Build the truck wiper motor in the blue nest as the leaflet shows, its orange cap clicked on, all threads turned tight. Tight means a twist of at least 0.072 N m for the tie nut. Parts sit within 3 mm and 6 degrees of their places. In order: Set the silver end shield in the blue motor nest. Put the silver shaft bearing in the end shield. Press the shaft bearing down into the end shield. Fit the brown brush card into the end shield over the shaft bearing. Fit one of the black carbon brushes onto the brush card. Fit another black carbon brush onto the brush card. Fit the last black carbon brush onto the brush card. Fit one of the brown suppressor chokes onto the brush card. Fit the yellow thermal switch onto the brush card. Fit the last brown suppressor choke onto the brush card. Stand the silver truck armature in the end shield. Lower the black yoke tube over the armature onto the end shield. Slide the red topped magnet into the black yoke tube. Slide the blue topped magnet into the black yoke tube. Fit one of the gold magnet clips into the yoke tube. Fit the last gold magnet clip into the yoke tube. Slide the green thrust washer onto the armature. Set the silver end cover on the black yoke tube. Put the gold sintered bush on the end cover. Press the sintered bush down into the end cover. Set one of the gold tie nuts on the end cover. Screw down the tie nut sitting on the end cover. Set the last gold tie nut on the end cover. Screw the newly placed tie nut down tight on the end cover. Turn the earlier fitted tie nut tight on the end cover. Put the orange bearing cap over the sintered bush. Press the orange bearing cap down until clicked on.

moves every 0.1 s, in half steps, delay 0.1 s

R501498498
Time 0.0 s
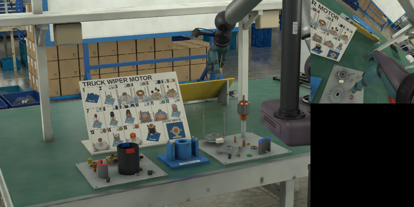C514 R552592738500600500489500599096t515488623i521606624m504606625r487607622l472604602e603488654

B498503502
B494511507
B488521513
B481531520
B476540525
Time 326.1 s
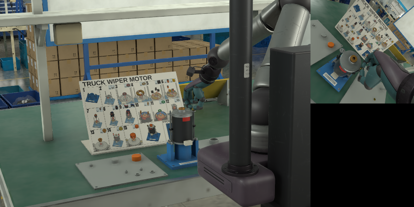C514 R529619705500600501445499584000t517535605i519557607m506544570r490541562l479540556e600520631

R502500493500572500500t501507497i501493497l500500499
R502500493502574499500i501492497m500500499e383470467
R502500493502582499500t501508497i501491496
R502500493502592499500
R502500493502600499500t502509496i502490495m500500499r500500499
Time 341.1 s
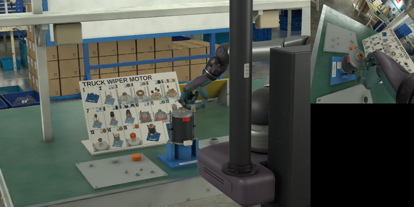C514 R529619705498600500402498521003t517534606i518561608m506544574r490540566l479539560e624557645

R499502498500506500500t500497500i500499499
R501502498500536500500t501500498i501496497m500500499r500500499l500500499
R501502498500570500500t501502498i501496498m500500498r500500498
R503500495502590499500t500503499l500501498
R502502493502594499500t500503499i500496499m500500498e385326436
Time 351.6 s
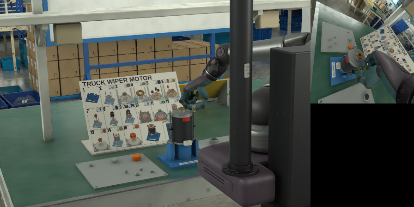C514 R529619705498600501403498525001t518535607i518559608m507543574r490540566l479539560e624553644

R499502496t500498499i500498499
R501502498500526500500t501510493i502488493m500500498r500500498l500501498
R501502498500562500500t503520486i505479485m500500497r500500497l500500497e479412462
R503502497499586498500t504524483i506477482m500500497r500500497l501500497
R501502496500592500500t503524483i506476481m500500497r500500497l501500497
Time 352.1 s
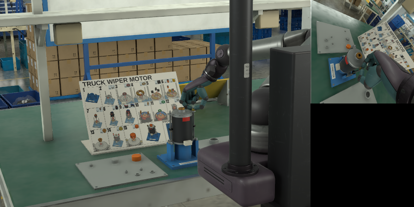C514 R529620705498600501409498542000t519536605i518557608m507544572r490540564l479539557e623550642

R500504494500590500500t502523484i506476482m500500497r500500497
R500504494502582499500t501521486i505478484m500500497r500500497l500500498
R500504494502578499500t501520487i505479485m500500497r500500497l500500498e314378438
R500502494500574500500t501518488i505480486m500500497l500501498
R500502494500574500500t501517489i504480487m500500497r500501497l500501498
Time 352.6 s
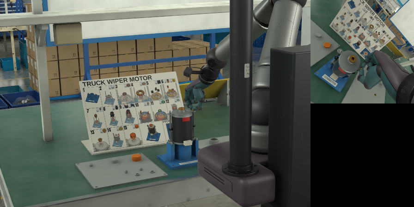C514 R530620705499600501454498589000t519537605i518557608m507544567r490540559l479539554e593516628

R500502494500572500500t500517490i504481488m500500497e375466467
R498500494502580499500t500516490l500501499
R498500494502590499500i504482488m500501498r499501499l500501499
R498500494501600498500t500515491
R498500494501604498500t500513492i503484490e445522535
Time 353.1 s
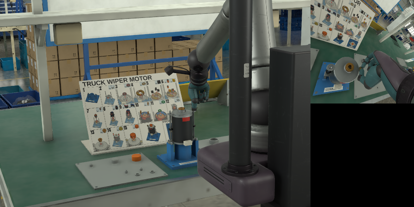C514 R530620704500600502514498599000t519537605i518557608m507544563r490541557l478541551e567508621

R498500494499584498500t500507497i502492496
R499500496500548500500t500499500i499500500m500499501r501500500
R499498498500492500500t500497500i499502500
R500496500500436500500t501496500i499504499
R502496499500404500500i500503500
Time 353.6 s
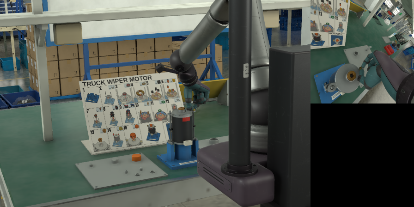C514 R529619704501600502549498587001t518535605i518559608m507544564r491541557l478541551e560511626

R504496499500396500500i500503500m500500501r500499501l500499501
R502498499500400500500t499499500m500500505r499499504l500499504
R502498499500410500500t499499501m500500506l500499503e587508510
R502498501501418502500m499500506r500500506l501499505
R502498501501424502500m499500505l501499504
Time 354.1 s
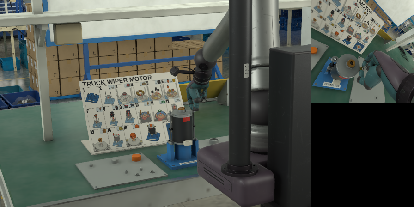C514 R529620704501600501476499597006t518532606i518562608m507543569r490540560l478540555e572508622

R501498502501422502500m500500504r500500504l501499504
R499496502501416502500l500500502e702628566
R501494502501410504500r500500502
R503492503501404504500r500500501
R501496502501398504500
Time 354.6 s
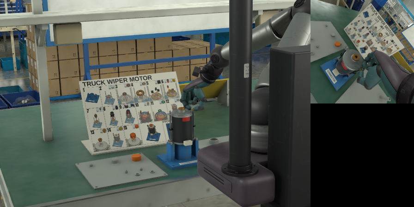C514 R529620705500600501423499563006t518532607i518563608m507543574r490540566l479539559e610529634

R498498501501414502500
R498500499501446502500
R499500496
hold
hold
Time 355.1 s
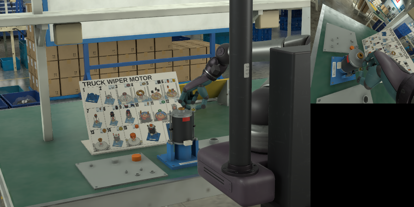C514 R529619705498600501402498522006t518532607i518563608m507543574r490540566l479539559e624556645

R499500498500500500500
hold
Rt499499500i499501500
Rt499497500i499503500
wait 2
Rt500499500
R499496498
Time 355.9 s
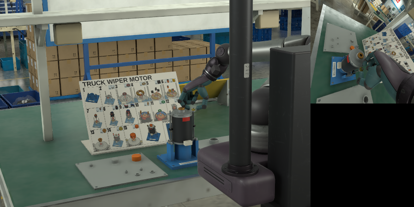C514 R529619705498600500402498521010t517529607i517565608m507543574r490540566l479539559e624556645

R499492498t500499500i500501500
R501482498
R506470500
R523472510500502500500e510502491
R547488522500504500500
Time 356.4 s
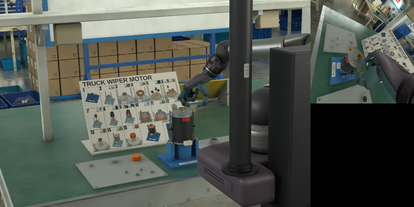C514 R530616705498600501402498522012t517528607i517566608m507543574r490540566l479539559e624555644

R574514536500506500500
R593534547500506500500
R601552552500506500500
R601562552500508500500e529558494
R600570550500508500500
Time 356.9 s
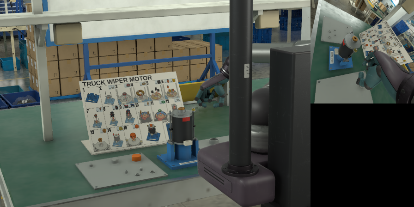C514 R548622715498600500403498526012t517528607i517566608m507543574r490540566l479539559e629561642

R598572548500508500500
R596576549502506499500
R593578547501506498500
R589582545501506498500e507564504
R586584543500506500500
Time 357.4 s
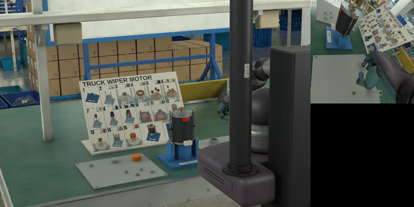C514 R570639727498600501405498531012t517528607i517566608m507543574r490540566l479539559e634574642

R574584538500506500500
R562580531
R541566520501504498500
R523550510
R509532504
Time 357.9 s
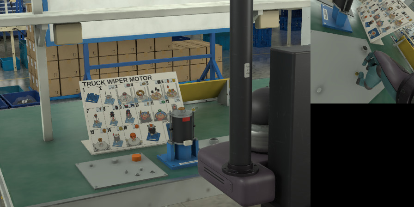C514 R584657735498600500406498535012t517528607i517566608m507543574r490540566l479539559e633588644

hold
R499504498
hold
hold
R501510498
R503520495500498500500
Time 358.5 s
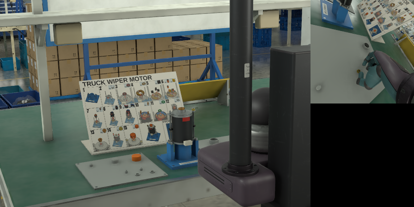C514 R585660735498600501406498535012t517528607i517566608m507543574r490540566l479539559e633590644

R501528496
R499524498
R499516498
hold
hold
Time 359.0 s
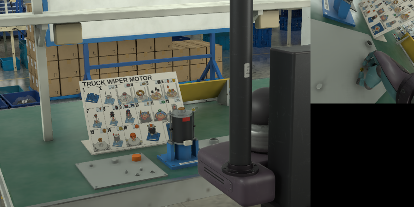C514 R585665735498600501406498534012t517528606i517566608m507543574r490540566l479539559e632593645

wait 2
Rt500505500i500495500
hold
Ri500495500
Ri500495500
Rt500501500i500495500
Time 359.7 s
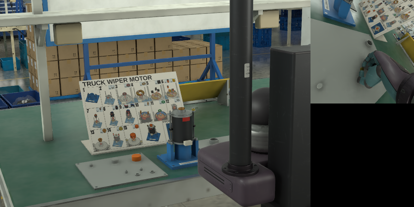C514 R585665735498600501406498534004t517533606i518561608m507543574r490540566l479539559e632593645

R498500499t500502500i500495500
Rt500503500i500495500
Rt500499500i500499500
Rt501501498i501498498m500500499r500500499
Rt501503498i501497498m500500497r500500497l500500497
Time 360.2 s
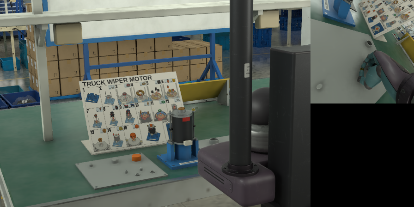C514 R585665735498600501406498534002t517533607i518557608m507543574r490540566l479539559e632593645

Rl501500497
Rt500504499i500496499m500500497r500500497
Rm500500497r500500497l501501498
Rm500500497l500500498
Rm500500497r500500497l500500498
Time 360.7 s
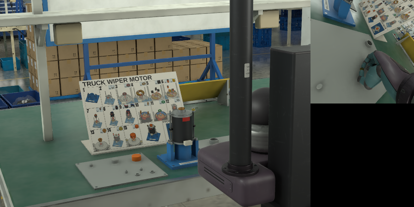C514 R585665735498600501406498534001t518534606i519556608m507544569r490540561l479540555e632593645

hold
R499498498m500500497r500501498l500501498
R499492498
R499486498
R499476498m500501499r499501499l500501499
R499470496
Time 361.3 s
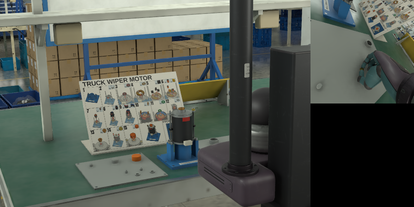C514 R585664735498600501406498534001t518534607i518556608m507544565r491541558l479540553e632592645

R499466498
R499468498
R499476498
hold
hold
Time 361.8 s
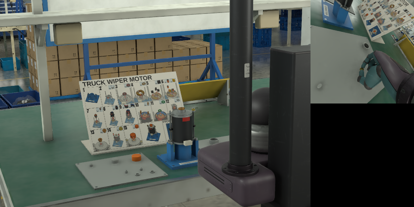C514 R585658735498600501406498534002t518534607i518556608m507544564r490542558l478541552e633588644

hold
R495476497
R488450493
R471422485e507456488
R454408475500498500500e507446486
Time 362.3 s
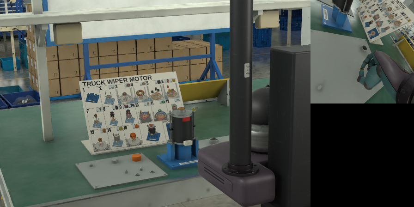C514 R584652734498600501406498534002t518534607i518556608m507544564r490542558l478541552e633586644

R435404466e503440489
R419406460500496500500
R409416454500496500500
R404424451500496500500
R400432450500496500500e485446498
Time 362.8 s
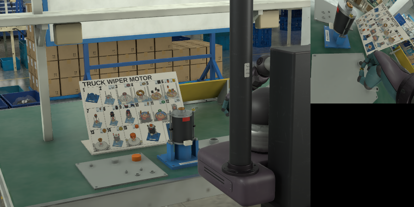C514 R568632726499600501405498532002t518534607i518556608m507544564r490542558l478541552e634572641

R395438449501494502500
R392442446
R392446446498496501500
R392450444498496501500e468452511
R390456445500494500500e461456517
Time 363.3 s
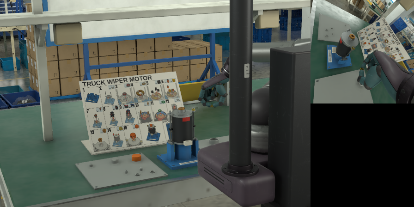C514 R544619715498600501404498529002t518534607i518556608m507544564r490542558l478541552e629559641

R390462445e459458517
R387466443500494500500
R388474445
R393482448500494500500
R409496454
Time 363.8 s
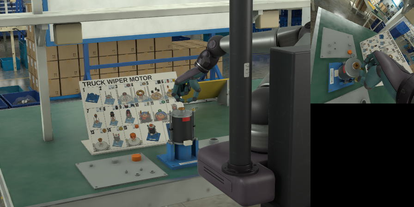C514 R519612703499600500403499525002t518534607i518556608m507544564r490542558l478541552e619549645

R430510463501496502500
R458522476
R480526487e491512513
R495520495
hold
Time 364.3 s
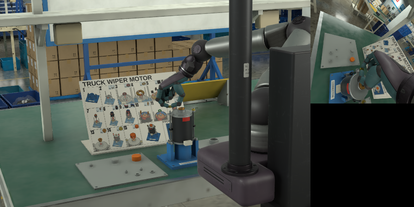C514 R507615696498600500403498523002t518534607i518556608m507544564r490542558l478541552e610545649

hold
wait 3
R499500498
R499504498
R499510498
R499512498499500502500
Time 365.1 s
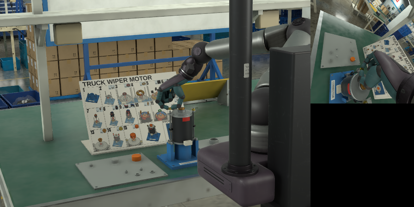C514 R507616697498600500403498523002t518534607i518556608m507544564r490542558l478541552e611546650

R499510498
R499508498
R501506498
R501504498
R499502498t499504498i501495497
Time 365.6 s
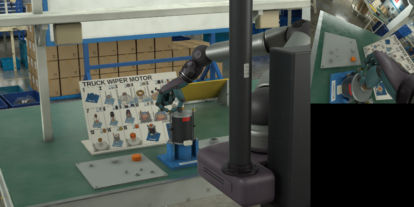C514 R507619697497600500403497523002t518534607i518556608m507544564r490542558l478541552e611548650

R499502498
hold
hold
R501500498500534500500
R501502498499568498500
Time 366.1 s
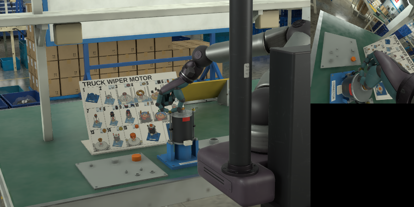C514 R507619697497600500403497524002t517534607i519556608m507544564r490542558l478541552e611548651

R501502498501588498500
R503504497502588499500
R503502497502582499500e327366402
R503500497501578502500e332404408
R503498497501574502500e353436422
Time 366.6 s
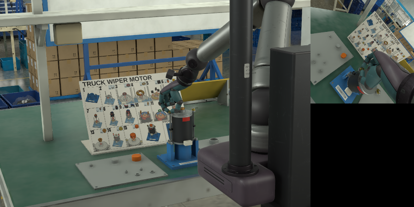C514 R508619696498600501436498577001t516534606i519556608m507544564r490542558l478541552e586517634

R503498497502578499500
R503498497502586499500e392480454
R503498497502596499500
R503498497502602499500t502503499
R503498497501604498500
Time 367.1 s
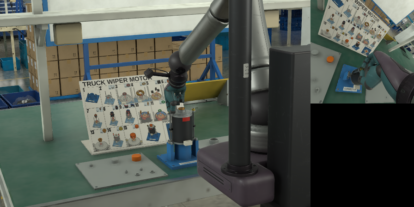C514 R508619696498600502496498600001t516534606i519556608m507544564r490542558l478541552e559508620

R503498497501604498500
R501498496501588498500t501502499i501497498
R501498496499554498500t500501500i500500499
R501498496499524498500t500498500i500502500
Rt500496500i499504499
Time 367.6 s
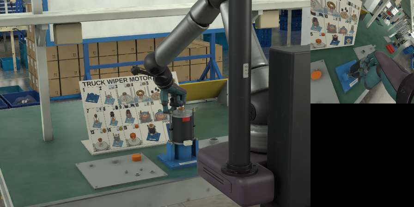C514 R508619696501600503555497583002t516534606i519557608m507544564r490542558l478541552e547512624

Rt500495500i500504499
Rt500499500i499505500m500500502r500500501l500499501
Rt501500500m500499505r500499504l501498503
Rt501501500m500500506l501498503
Rm500500506l500499505
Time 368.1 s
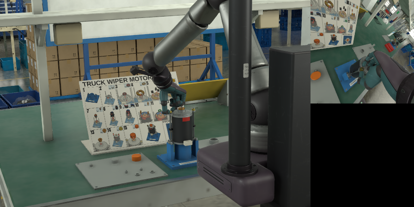C514 R508619696501600503556497582008t517531606i518563608m507544568r490541560l479540554e546513624

R504498499m499500505r500500502l500500504
R502496499500480500500r500500502
R502492499498440501500m500500502r500500502l501500502
R502490499498404501500r500500502
R504492499498382501500t501500500r500500502
